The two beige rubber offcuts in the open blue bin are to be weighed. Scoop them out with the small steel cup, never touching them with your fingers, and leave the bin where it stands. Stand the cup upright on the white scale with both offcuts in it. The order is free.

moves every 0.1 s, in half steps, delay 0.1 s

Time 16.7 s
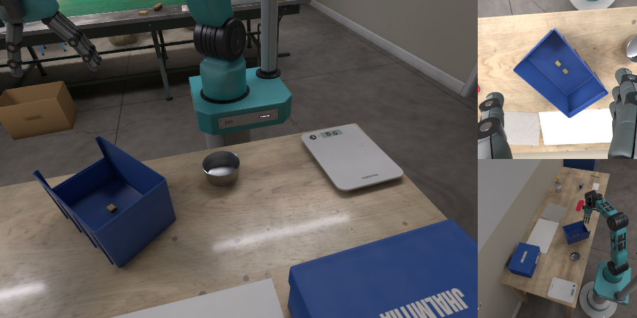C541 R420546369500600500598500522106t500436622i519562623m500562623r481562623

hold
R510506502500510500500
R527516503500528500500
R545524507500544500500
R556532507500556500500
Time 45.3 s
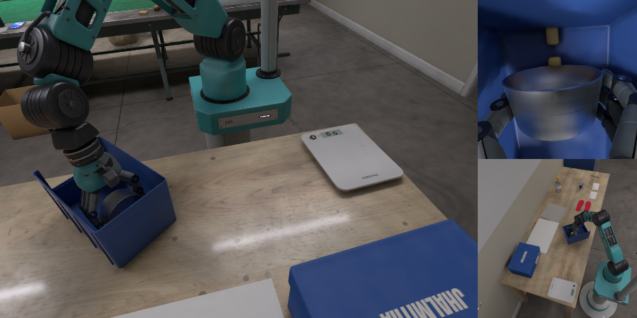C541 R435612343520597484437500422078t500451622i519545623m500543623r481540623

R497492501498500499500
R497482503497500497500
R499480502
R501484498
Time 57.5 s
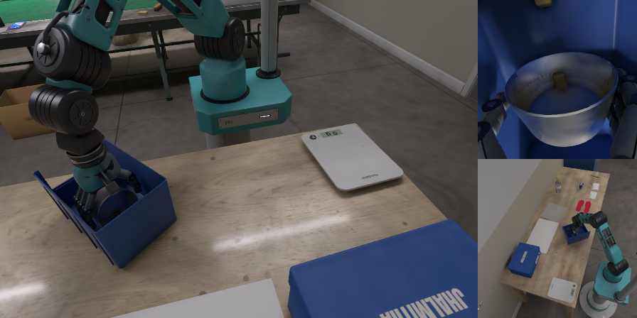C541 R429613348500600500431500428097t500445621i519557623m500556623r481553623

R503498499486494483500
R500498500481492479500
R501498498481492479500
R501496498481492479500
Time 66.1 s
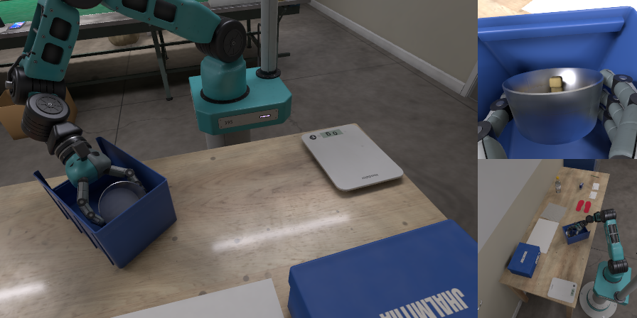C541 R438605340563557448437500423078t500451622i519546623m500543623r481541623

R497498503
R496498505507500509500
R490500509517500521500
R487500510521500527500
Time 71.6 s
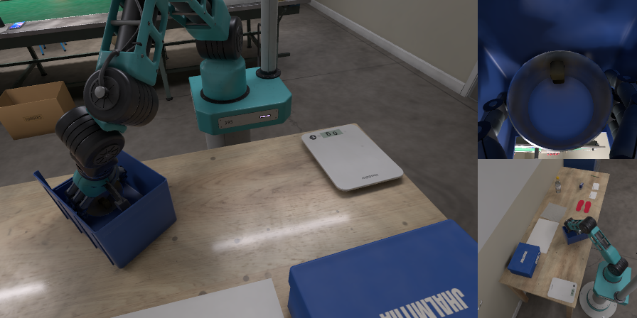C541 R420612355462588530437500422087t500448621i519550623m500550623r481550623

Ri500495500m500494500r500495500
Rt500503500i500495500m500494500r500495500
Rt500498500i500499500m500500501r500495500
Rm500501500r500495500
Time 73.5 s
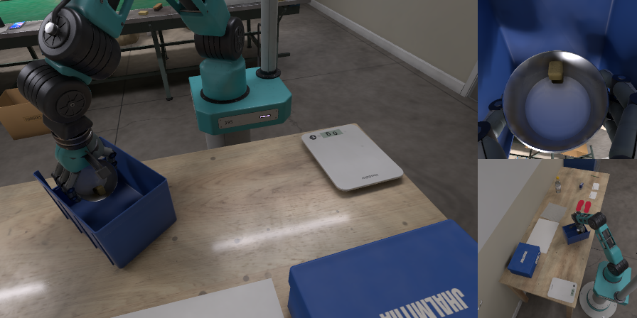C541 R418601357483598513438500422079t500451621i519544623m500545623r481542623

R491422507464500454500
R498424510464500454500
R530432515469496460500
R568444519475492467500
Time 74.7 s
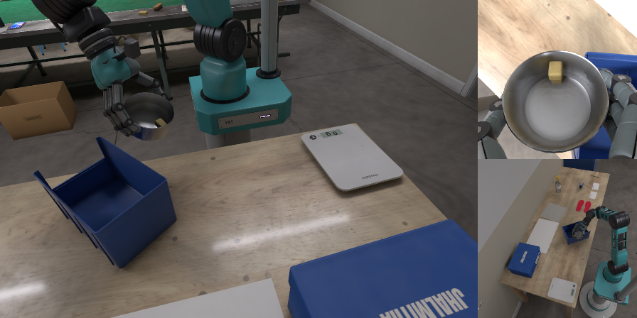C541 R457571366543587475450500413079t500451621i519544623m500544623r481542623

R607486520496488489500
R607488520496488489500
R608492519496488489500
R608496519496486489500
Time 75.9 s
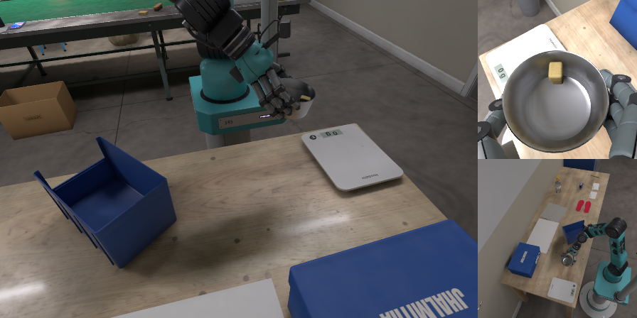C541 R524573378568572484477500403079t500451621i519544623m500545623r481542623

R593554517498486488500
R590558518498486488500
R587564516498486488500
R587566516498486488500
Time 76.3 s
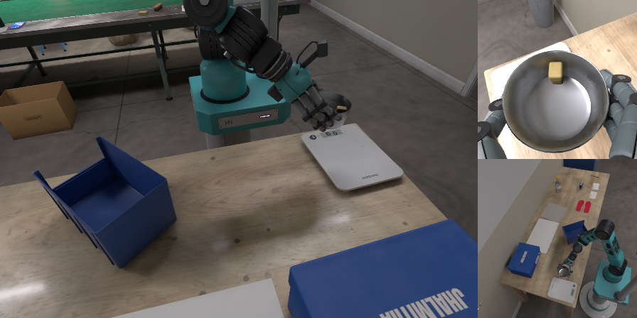C541 R544583381575565491488500401079t500451621i519545623m500545623r481542623

R581572514500486489500
R571574513500488491500
R542570508
R515556505499498497500
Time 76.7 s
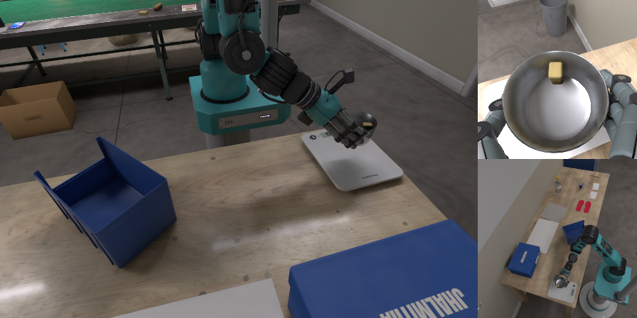C541 R559596384580560498497500400079t500451621i519545623m500545623r481542623

R502534501
hold
hold
hold
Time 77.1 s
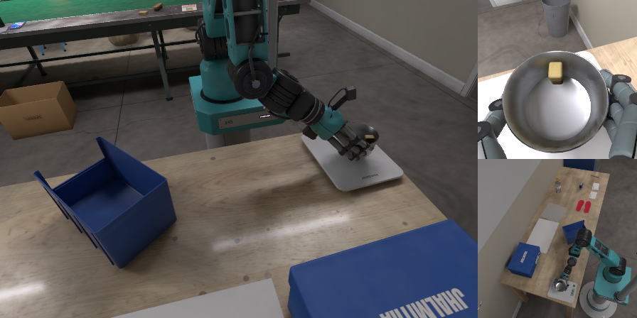C541 R563606385581559499499500400079t500451621i519544623m500545623r481542623

hold
R503516497
R507534494
R505536493
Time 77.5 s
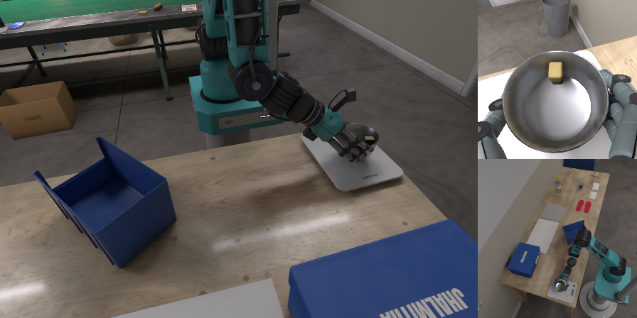C541 R563608384581559499499500400079t500451621i519544623m500545623r481542623

R502524496
R500514500
R500510500
hold
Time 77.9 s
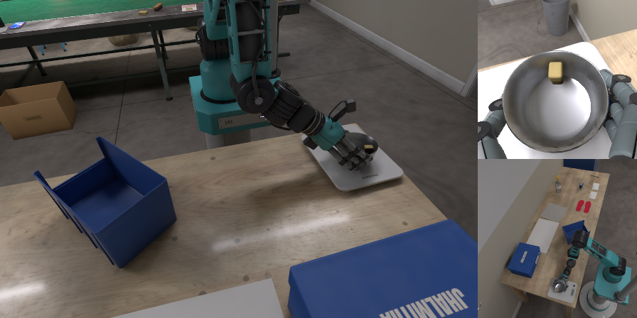C541 R564613384581559499499500400079t500451621i519544623m500545623r481542623

R500502500
hold
hold
Rt500510501i500494500m500494500r500495500
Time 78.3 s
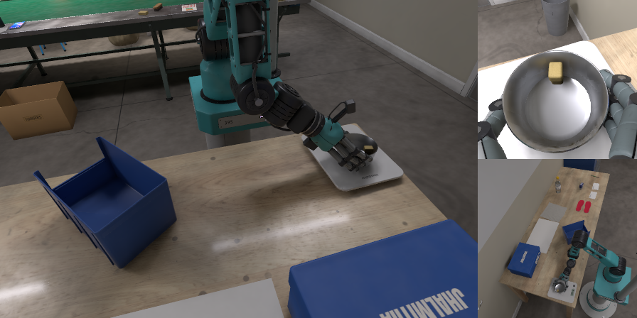C541 R564613384581559499499500400079t500451621i519545623m500545623r481542623

Rt500499500i500499500m500499500r500499500
Ri500501500m500501500r500501500
hold
Rt500500501i500501500m500501500r500501500
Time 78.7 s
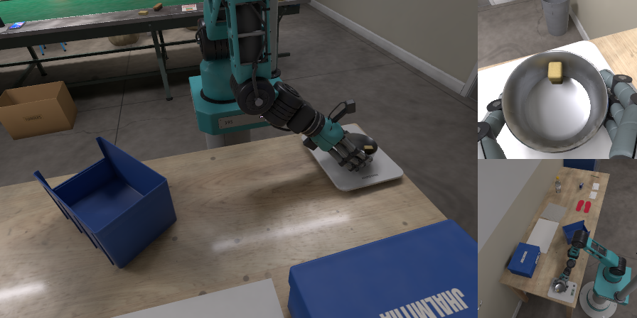C541 R564613384581559499499500400082t500449621i519546623m500546623r481543623

Rt500499500i500501500m500501500r500502500
Rt500496500i500506500m500505500r500505500
Rt500493500i500508500m500508500r500510500
Rt500492500i500510500m500510500r500512500
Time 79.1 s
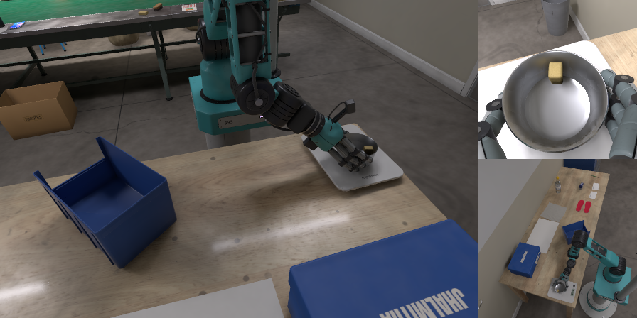C541 R564613384581559499499500400087t500447621i519549623m500549623r481547623

Ri500508500m500509500r500510500
hold
Rm500502500
Rr500501500
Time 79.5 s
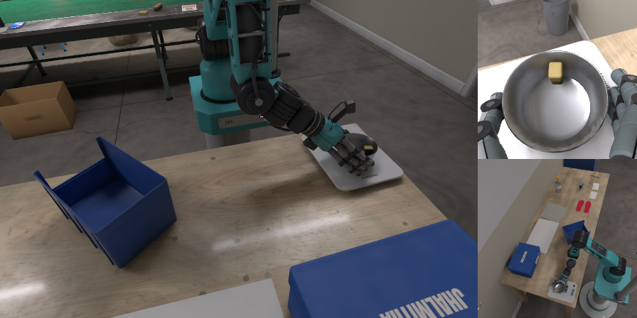C541 R564613384581559499499500400104t500440621i519559623m500559623r481558623

hold
R500488500
R500466500
R489438500501500503500
R471414501500498509500
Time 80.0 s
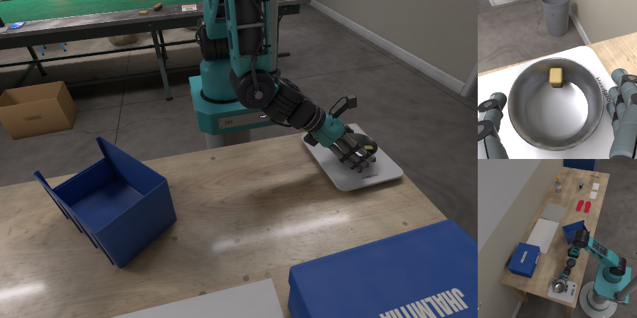C541 R564609384581559499499500400105t500440621i519559623m500559623r481559623

R452410499500500515500
R439424500500500520500
R448450499501500518500
R471476501
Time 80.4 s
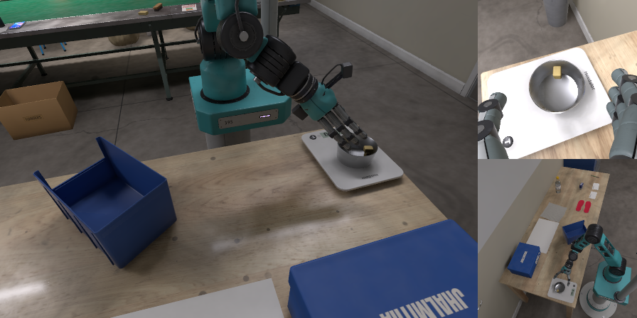C541 R553592384574567499499500400105t500440621i519559623m500559623r481559623

hold
R500500500
hold
hold
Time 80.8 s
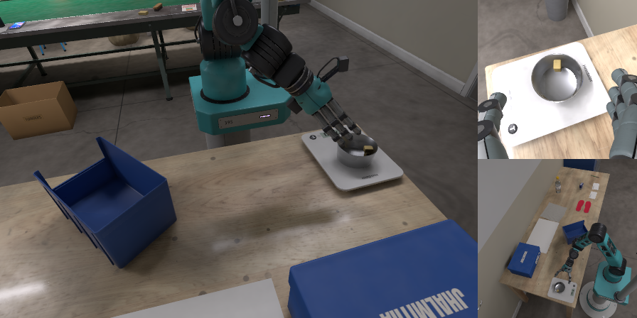C541 R551591384572569499499500400105t500440621i519559623m500559623r481559623

hold
hold
hold
hold
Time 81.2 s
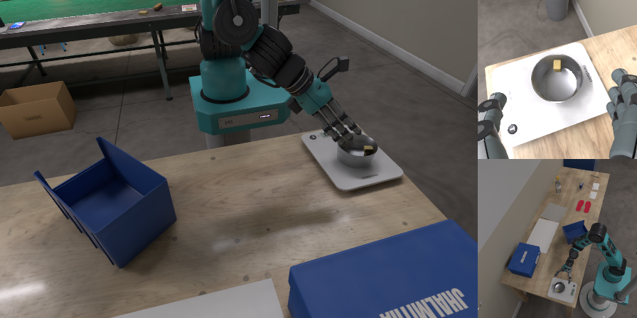C541 R551591384572569499499500400105t500440621i519559623m500559623r481559623

hold
hold
hold
hold
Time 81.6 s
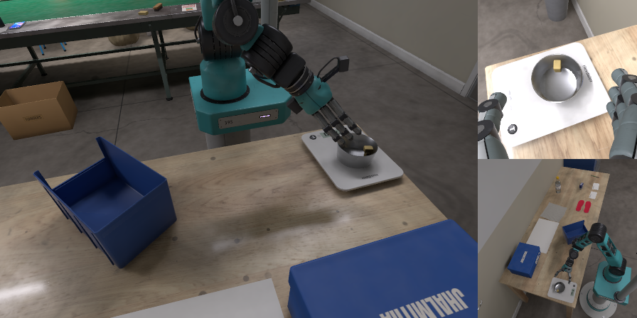C541 R551591384572569499499500400105t500440621i519559623m500559623r481559623

done
